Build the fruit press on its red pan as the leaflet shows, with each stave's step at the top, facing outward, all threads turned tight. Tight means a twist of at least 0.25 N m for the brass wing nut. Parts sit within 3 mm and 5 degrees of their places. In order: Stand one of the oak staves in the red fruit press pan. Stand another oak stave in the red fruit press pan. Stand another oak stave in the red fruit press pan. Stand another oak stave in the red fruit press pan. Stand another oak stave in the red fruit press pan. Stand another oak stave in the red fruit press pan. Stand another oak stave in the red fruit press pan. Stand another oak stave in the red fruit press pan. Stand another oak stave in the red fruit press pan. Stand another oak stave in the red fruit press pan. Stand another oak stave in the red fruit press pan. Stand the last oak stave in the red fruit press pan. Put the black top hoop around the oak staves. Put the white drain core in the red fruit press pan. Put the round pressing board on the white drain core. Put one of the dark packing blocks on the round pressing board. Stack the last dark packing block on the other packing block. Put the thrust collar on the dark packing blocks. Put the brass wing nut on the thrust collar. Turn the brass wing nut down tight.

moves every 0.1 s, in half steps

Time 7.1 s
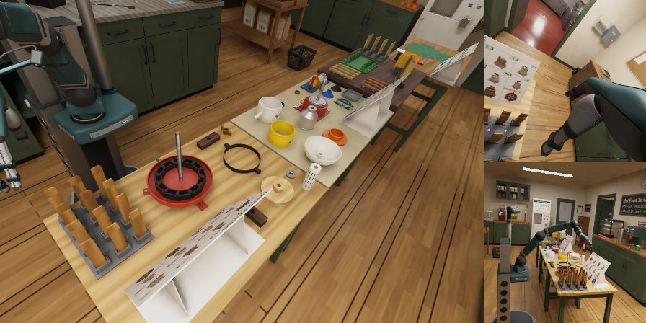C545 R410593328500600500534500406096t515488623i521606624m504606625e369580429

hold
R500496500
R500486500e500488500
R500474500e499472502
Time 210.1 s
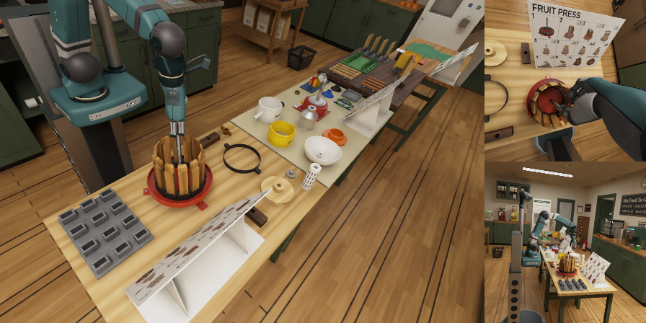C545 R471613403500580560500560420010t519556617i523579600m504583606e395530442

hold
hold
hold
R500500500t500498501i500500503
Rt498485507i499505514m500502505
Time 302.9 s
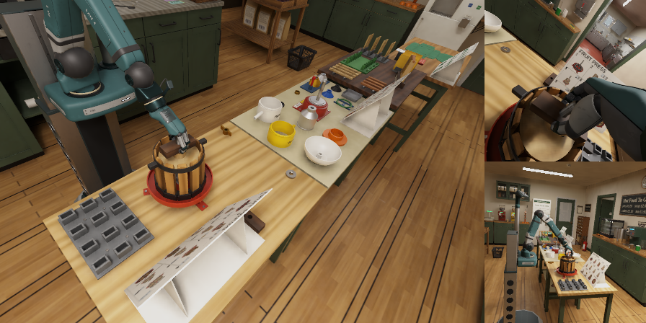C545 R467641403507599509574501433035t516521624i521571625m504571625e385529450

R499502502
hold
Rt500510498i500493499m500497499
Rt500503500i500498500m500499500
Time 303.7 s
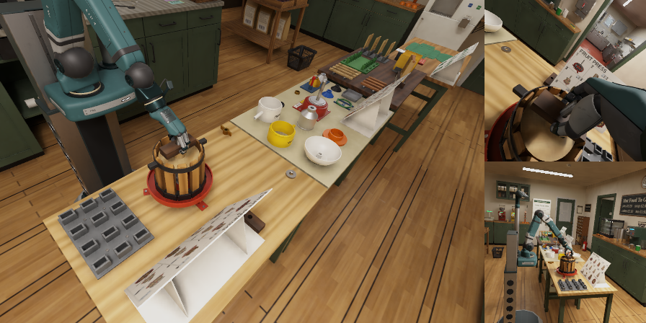C545 R467642403507599509574501433042t516518624i521574626m504575625e385530450

Rt500491500i500510500m500510500
R501500498
Rt500499500
hold
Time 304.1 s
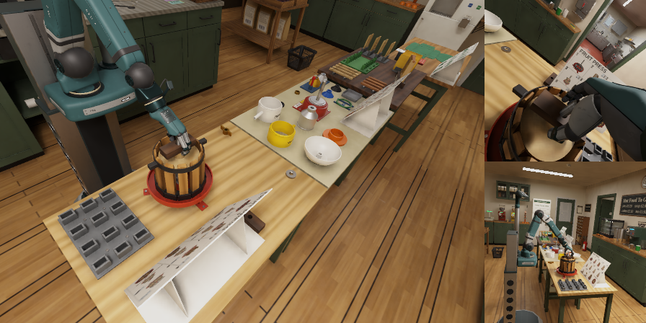C545 R467642403507599509574501433060t515509625i521584626m504585625e386530450

hold
hold
R500478500t500488500i500512500m501511500
R500452500
R500420500
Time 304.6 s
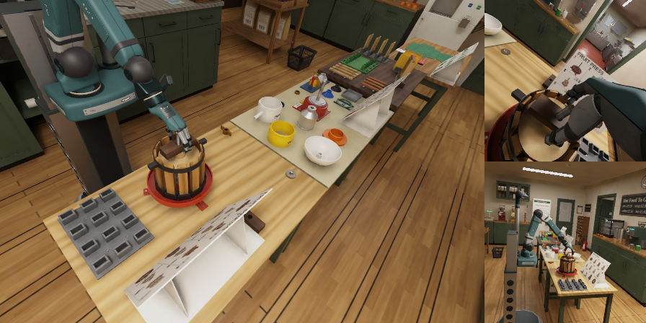C545 R467637403507599509574501433078t515501625i521594626m504593626e383529452

R500406500
R500414500
R500438500500500500500
R500468500
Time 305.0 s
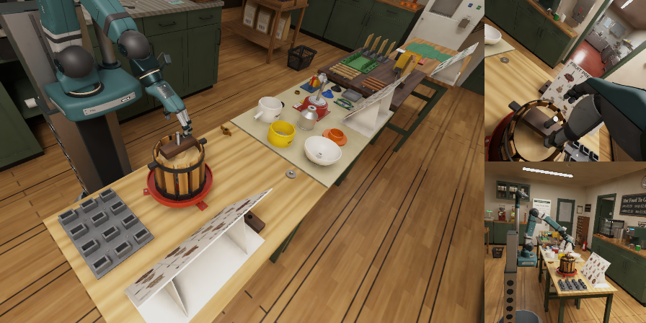C545 R467620403507599509574501433084t515497625i521596626m504595625e375527457

R500490500
hold
hold
B501500500
B510500500
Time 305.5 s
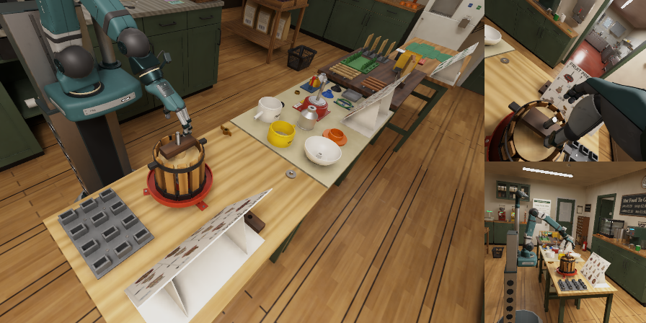C545 R467620403507599509574501433084t515497625i521596626m504595625e374527458

B524500500
B537500499
B538500499
B529500499
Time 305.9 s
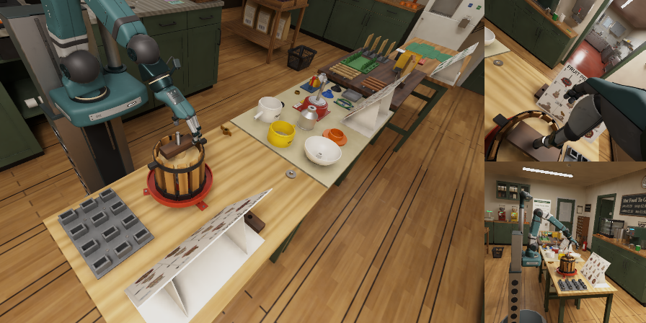C545 R475620396507599509574501433084t515497625i521596626m504595625e383527450

hold
hold
hold
hold
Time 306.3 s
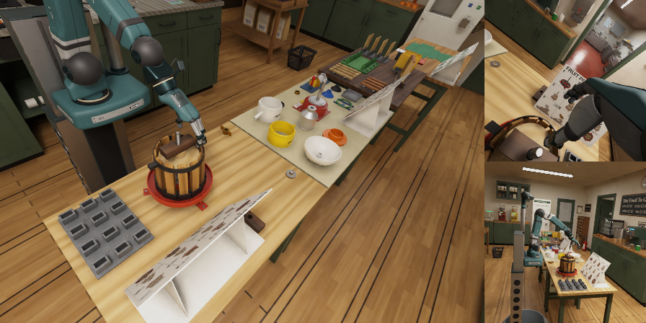C545 R478619392507599509574501432084t515497625i521596626m504595625e386527448

hold
hold
hold
hold
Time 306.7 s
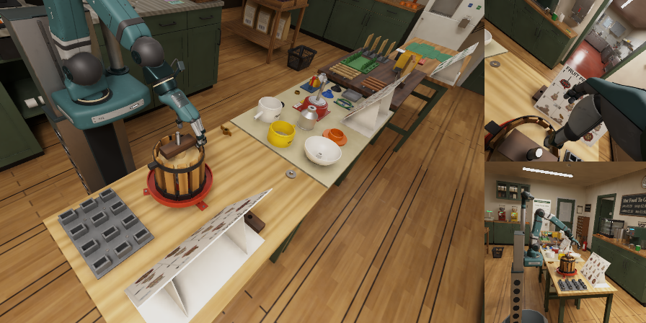C545 R478620392507599509574501432084t515497625i521596626m504595625e386527448

R526506494496492503500t500497500i500503500m500504500
R555514487491482504500t500491498i500507499m500511500
R592526479485470506500
R618532474480462507500t500494499i500506499
